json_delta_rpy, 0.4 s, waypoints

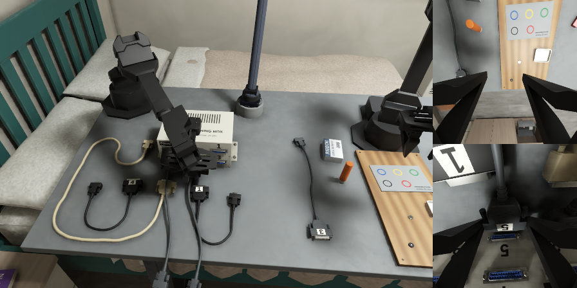R 359 -116 26, -46 -9 -88, 14 -99 3, 54. L 362 421 216, -1 1 -100, -8 100 1, 50. Camera 908 94 676, -71 -18 -69, -24 97 0

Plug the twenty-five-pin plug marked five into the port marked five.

{"right": {"position": {"x": -3.6, "y": 3.3, "z": 7.6}, "rotation": {"roll": 2.1, "pitch": -0.8, "yaw": 1.3}, "grip": 0.67}, "left": {"position": {"x": 0.3, "y": -0.1, "z": 0.0}, "rotation": {"roll": 0.1, "pitch": -0.1, "yaw": -0.1}}}
